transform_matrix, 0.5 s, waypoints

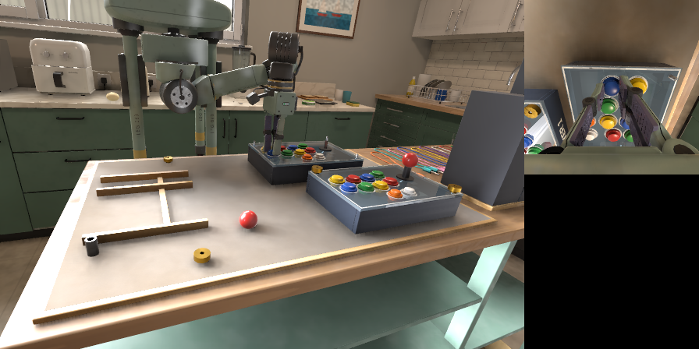R 564 207 89, 0 0 -100, -100 -1 0, 23. Base. Camera 1231 -119 305, -85 38 -38, 38 92 8
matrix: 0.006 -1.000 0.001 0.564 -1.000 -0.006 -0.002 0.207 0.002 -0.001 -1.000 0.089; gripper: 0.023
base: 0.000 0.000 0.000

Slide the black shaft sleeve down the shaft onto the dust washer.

matrix: 0.007 -1.000 -0.003 0.565 -1.000 -0.007 -0.009 0.206 0.009 0.003 -1.000 0.100; gripper: 0.038
